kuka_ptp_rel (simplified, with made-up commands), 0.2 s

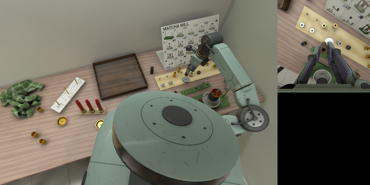R joints 81 109 -73 106 -62 90 -25, 658 -142 152, 10 15 -98, 83 -56 0, 19. Torso joints 613. Base. Camera 10 53 941, 50 8 -86, 14 -99 -1

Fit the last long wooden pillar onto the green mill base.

PTP_REL {A1 5.10, A2 0.34, A3 1.53, A4 -0.73, A5 0.36, A6 1.55, A7 0.29}
GRIP(13.7)
